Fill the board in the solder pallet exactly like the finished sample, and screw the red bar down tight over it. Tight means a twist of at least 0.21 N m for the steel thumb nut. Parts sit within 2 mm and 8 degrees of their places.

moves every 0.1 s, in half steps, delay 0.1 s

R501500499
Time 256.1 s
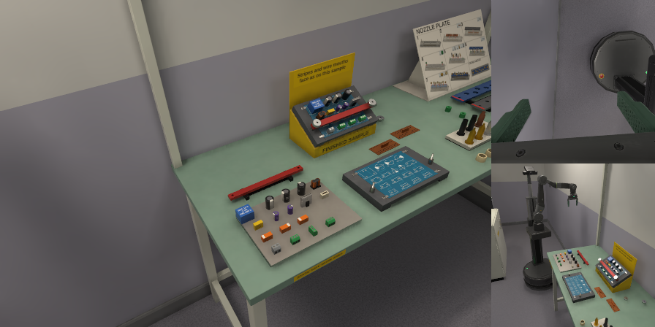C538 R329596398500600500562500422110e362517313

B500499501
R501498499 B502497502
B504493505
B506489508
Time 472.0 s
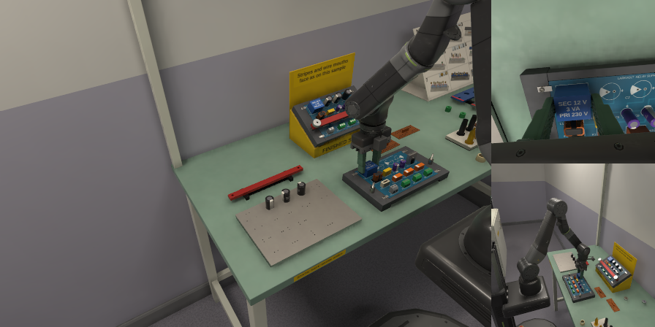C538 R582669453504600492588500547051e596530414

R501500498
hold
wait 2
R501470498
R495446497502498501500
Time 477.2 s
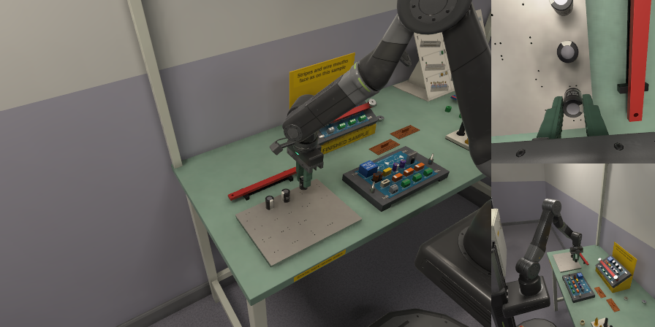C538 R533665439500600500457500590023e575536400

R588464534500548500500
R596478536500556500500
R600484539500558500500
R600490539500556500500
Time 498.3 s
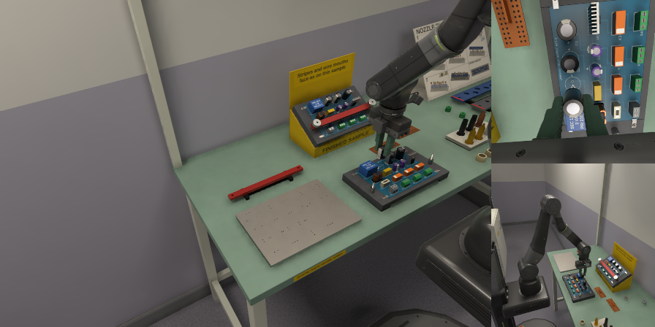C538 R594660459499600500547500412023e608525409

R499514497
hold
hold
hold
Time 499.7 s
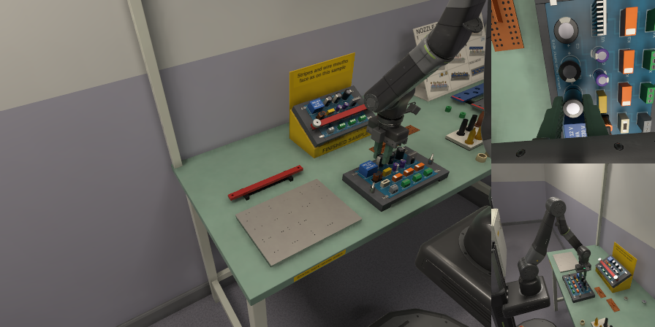C538 R593667459500600500547500412023e604528414

hold
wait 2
R502500497
hold
R502502497
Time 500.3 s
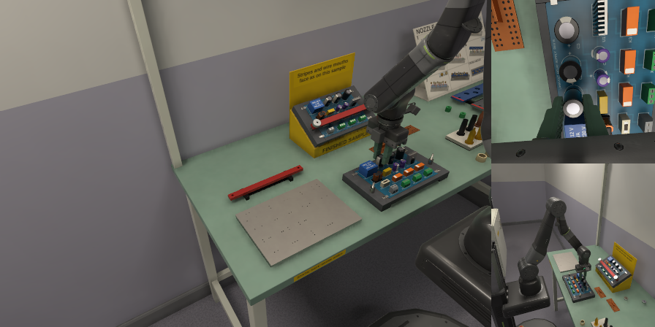C538 R593667459500600500547500412023e604528414

hold
R500500500
hold
hold
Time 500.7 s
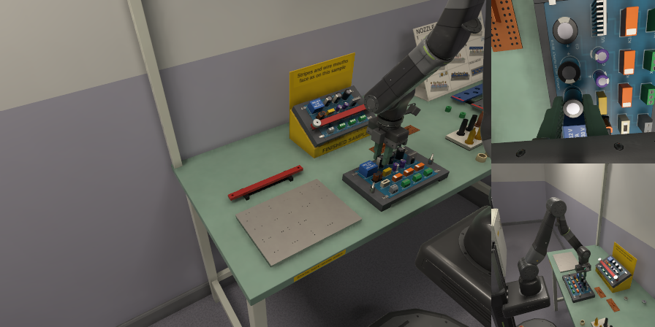C538 R594667459500600500547500412023e604528415

hold
R500502500
R500506500500500500510
R500504500500500500505
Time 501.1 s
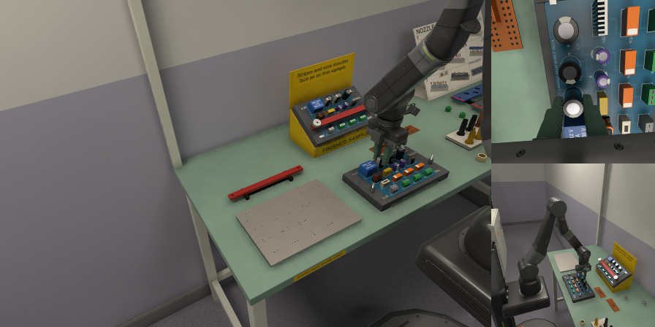C538 R594668459500600500547500412023e604528415

hold
hold
R499500497
hold
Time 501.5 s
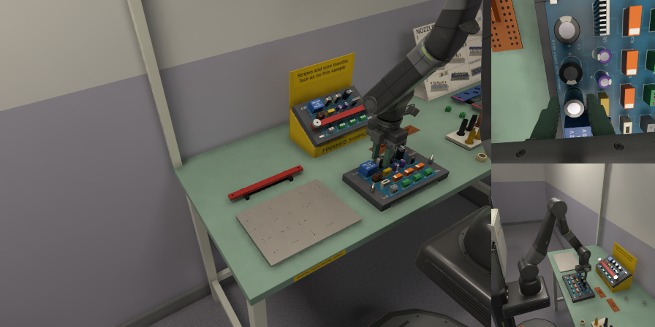C538 R593668460500600500547500412029e603529416

hold
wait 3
R501480498
R498458499
R488436497
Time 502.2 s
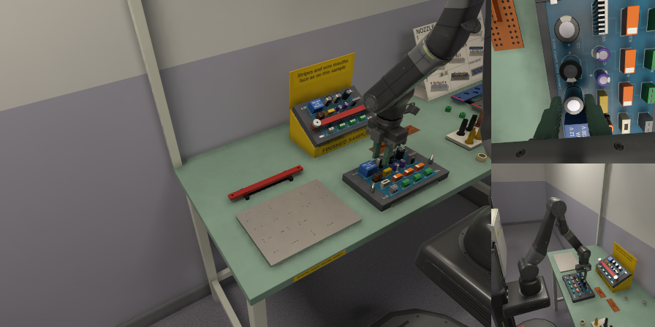C538 R593666459500600500547500412028e604528414

R468424493500500500508
R441430491
R417444490
R401462489
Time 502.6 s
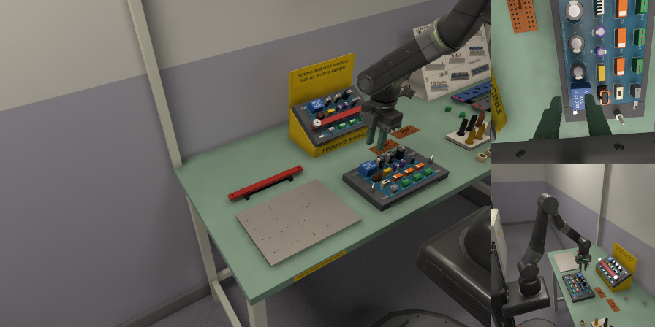C538 R584651458500600500547500412036e608523404

R397474488
R395484487
R395488487
R395494487
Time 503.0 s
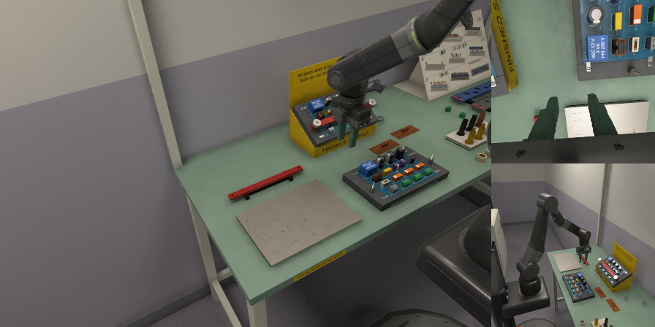C538 R561646456501600500547500412036e601524401

R395498487
R395500487
R395500487
R395502487
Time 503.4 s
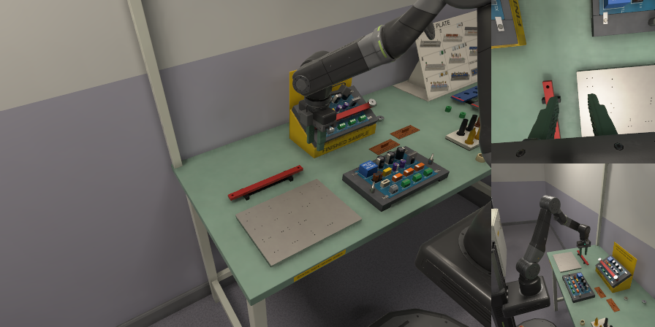C538 R538645454501600500547500412036e590528401

R395504487
R395508487
R400512487
R417518490
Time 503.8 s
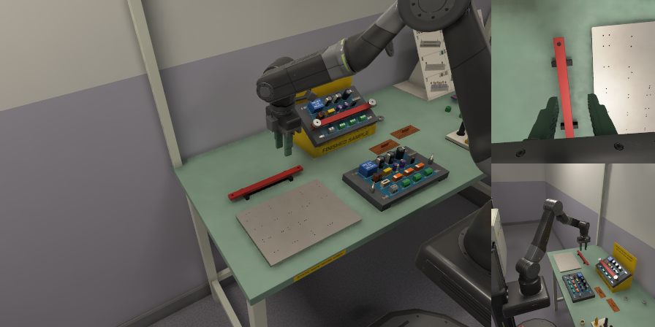C538 R515647452501600500547500412036e576536402

R441522491
R469516496
hold
hold
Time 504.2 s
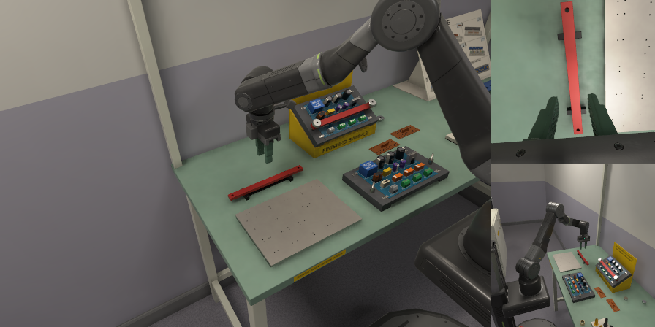C538 R503651451501600500547500412036e567543403

hold
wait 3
R506498499
hold
hold
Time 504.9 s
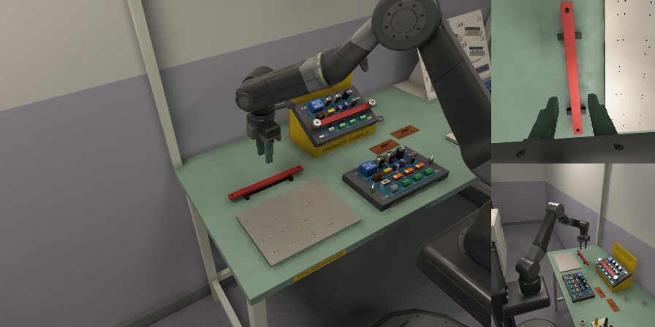C538 R504651451500600500547500412036e567543403

hold
R503524499
R503554499
R503580499
R502590501
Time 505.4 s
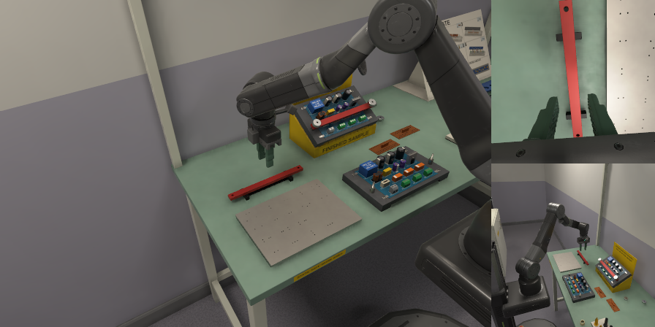C538 R504657451500600500547500412036e565546404

R503584499
R504566498
R504534498
R503510499
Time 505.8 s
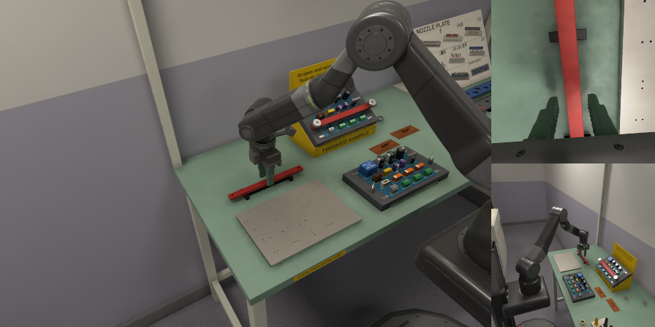C538 R504674451500600500547500412036e558554407

hold
R503498499500500500464
hold
hold
hold
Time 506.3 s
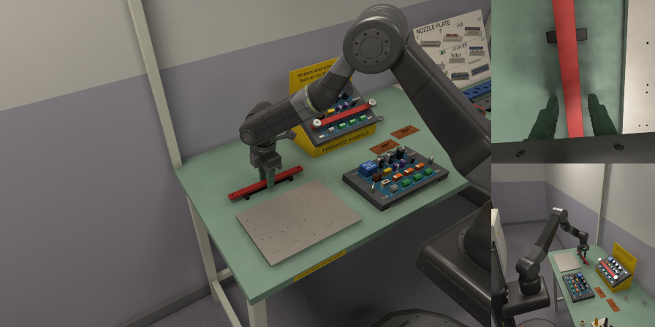C538 R504676451501600500547500412036e557555408

hold
hold
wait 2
R501486498
R504474501
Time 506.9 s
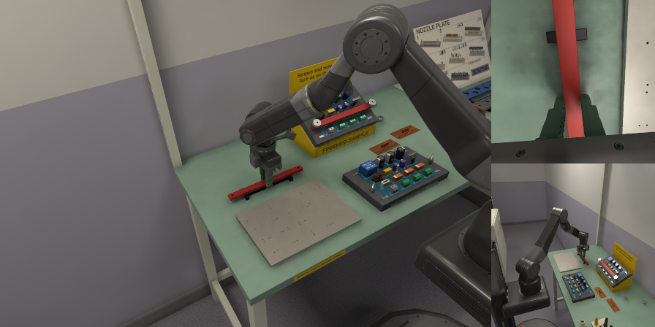C538 R504676451501600500547500412019e557555408

R520448499
R540428498
R567428497
R590444496
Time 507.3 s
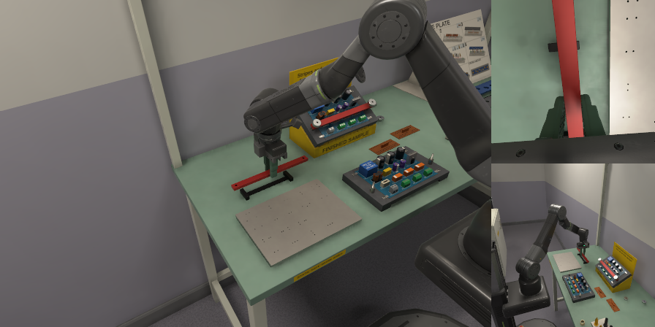C538 R510664450500600500547500412019e563548406

R603462498
R607472495
R610482495
R610486495
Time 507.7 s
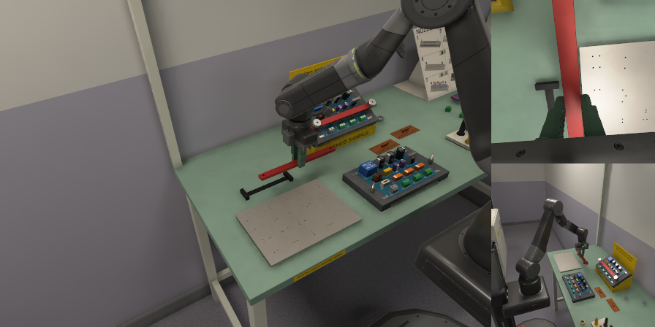C538 R531657449500600500547500412019e578535403

R610490498
R612494496
R612496496500500500500
R610498495
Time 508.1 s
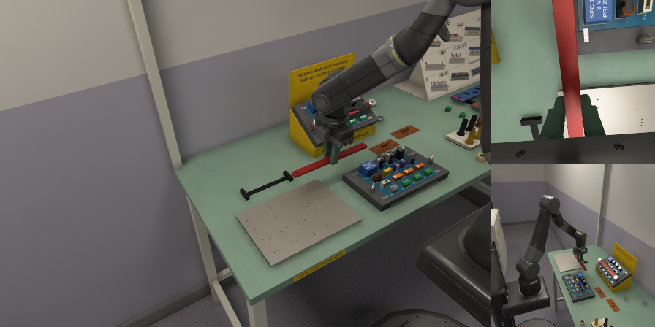C538 R555656448500600500547500412019e591528401

R610500495
R610500495
R610502495
R610504495
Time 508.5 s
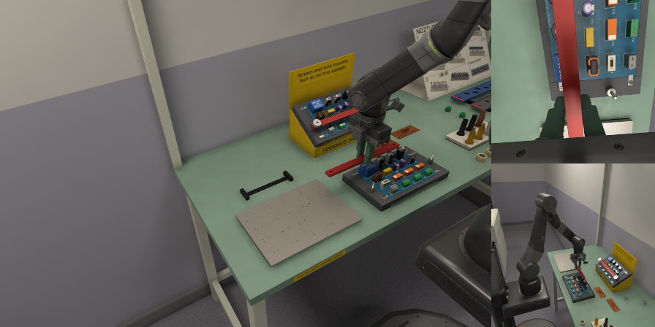C538 R578656447499600500547500412019e603523400

R609508497
R604512496
R584522497
R559530499
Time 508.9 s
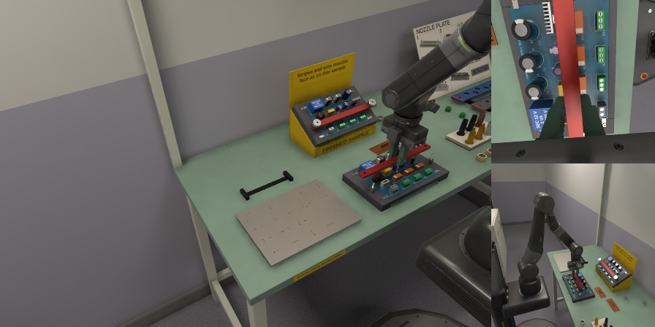C538 R601658446499600500547500412019e613520400

R529522500
hold
hold
hold
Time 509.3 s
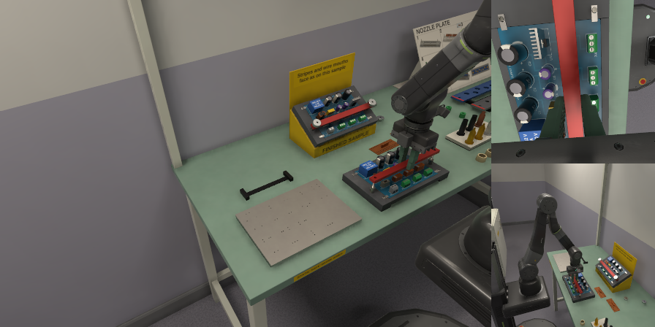C538 R606662446500600500547500412019e613521404

hold
hold
hold
R498500499
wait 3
